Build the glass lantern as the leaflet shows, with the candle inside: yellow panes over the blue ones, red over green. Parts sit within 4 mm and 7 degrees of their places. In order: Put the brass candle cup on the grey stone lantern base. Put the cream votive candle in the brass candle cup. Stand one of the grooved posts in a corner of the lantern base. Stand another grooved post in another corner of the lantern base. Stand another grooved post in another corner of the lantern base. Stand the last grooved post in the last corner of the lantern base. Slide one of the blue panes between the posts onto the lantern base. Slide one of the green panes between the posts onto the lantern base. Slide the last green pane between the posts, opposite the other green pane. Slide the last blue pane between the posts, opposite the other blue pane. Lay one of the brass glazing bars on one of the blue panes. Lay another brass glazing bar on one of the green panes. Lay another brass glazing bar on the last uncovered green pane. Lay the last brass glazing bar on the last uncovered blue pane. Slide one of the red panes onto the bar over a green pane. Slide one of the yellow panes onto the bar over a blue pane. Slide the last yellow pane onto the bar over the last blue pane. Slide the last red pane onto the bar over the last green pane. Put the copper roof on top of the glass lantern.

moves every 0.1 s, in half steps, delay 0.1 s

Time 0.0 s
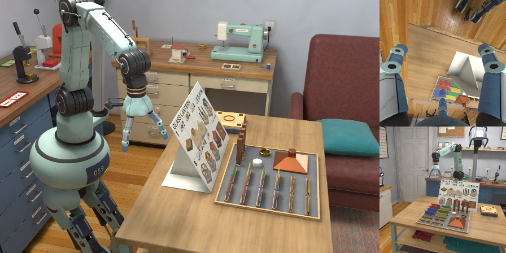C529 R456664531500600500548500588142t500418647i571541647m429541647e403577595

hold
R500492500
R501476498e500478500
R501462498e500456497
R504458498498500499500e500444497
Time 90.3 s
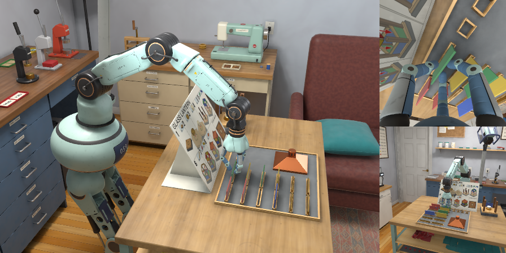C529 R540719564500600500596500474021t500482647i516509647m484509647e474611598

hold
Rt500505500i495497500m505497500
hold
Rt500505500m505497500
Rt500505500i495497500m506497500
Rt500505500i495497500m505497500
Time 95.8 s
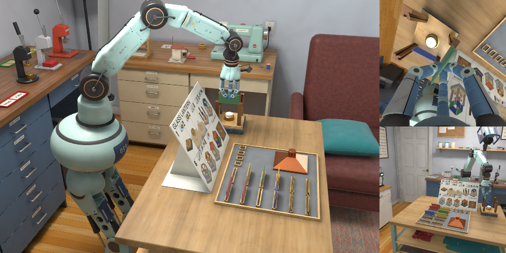C529 R543684656499600506478506403001t500490647i506505646m494505647e464589640

R500524500
R500544500
R498562499
R498576499
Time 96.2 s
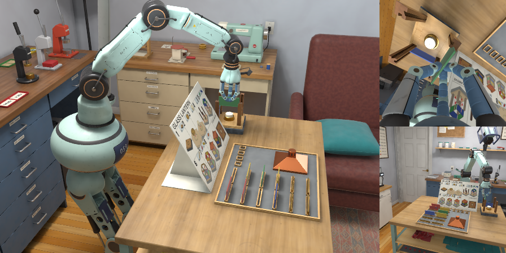C529 R543691656498600505478505402001t500490647i506505646m494505647e467592640

R500576500
R500570500
R500554500
R500536500
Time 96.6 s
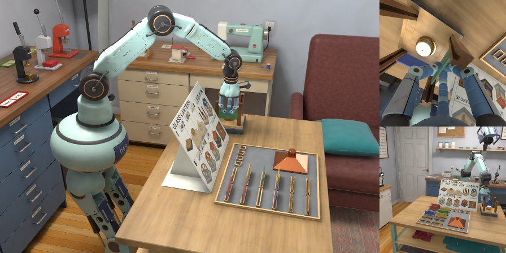C529 R543707656498600505478505402001t500490647i506505646m494505647e472598641

R500520500
R500508500
hold
hold
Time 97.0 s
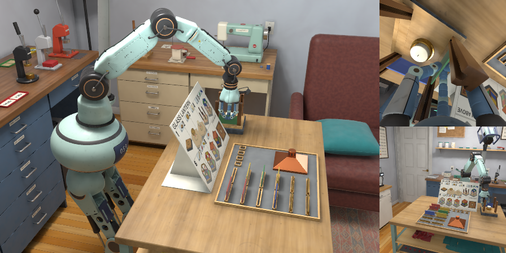C529 R543710656498600506478505402002t500489647i507505647m494505647e473599641

R500502500t500507496i492495495m508494495
Rt500503499i497498499m503498499
Rt500499500i501501500m499501500
Rt500497500i503502500m497502500
Rt500495500i505502500m495502500
Rt500495500i505502500m494502500
Rt500497500
Rt500500499i503501500
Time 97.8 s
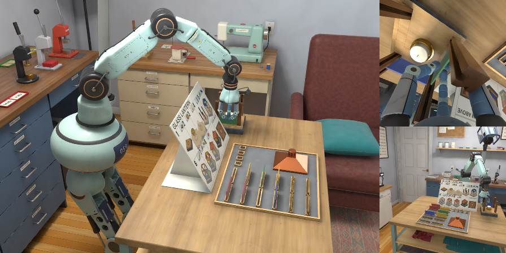C529 R543711656498600506478505402013t500484647i511507647m489507647e473599641

hold
Ri501500500
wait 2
R500490500t500497500i503501500m497501500
R498476499
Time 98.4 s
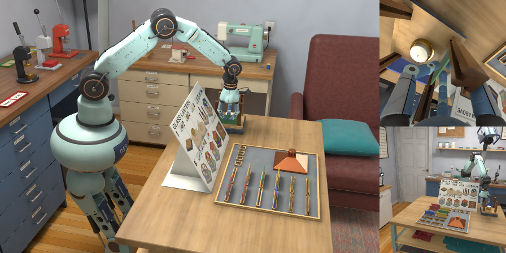C529 R543711656498600506478505402015t500485646i513508647m487508647e473599641

R502460491500496500500
R505450481498492499500
R510454459498482499500
R514468442500474497500
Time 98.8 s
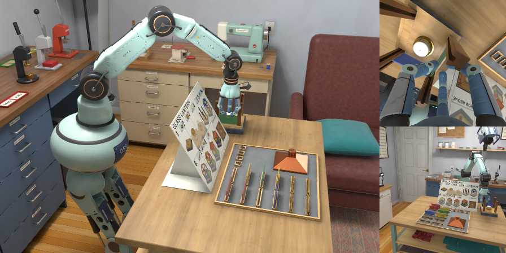C529 R543702653499600505483505402020t500482646i516509647m484509647e470595639

R515480440498474496500
R512488450498480496500
R511496455498480499500
R514504447497476497500
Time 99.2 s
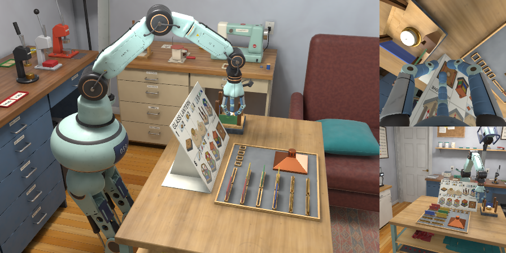C529 R546698641500600504501504400021t500482646i516509647m484509647e470595634

R520510428497468495500
R522514407497460495500
R526514392497454495500
R529516385495450493500
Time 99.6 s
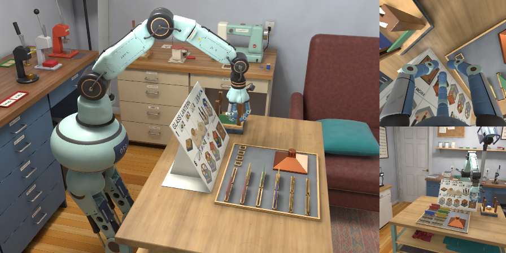C529 R550700624502600503527502404021t500482646i516509647m484509647e472598626

R530518380493448492500
R529516379492446494500
R529516379492446494500
R529516382492448494500
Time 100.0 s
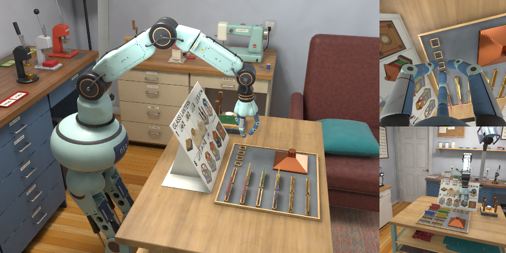C529 R557703598506600501562497422021t500482646i516509647m484509647e476607614

R530516383491448495500
R529516385491448495500
R526516392491452495500
R524514401491458495500
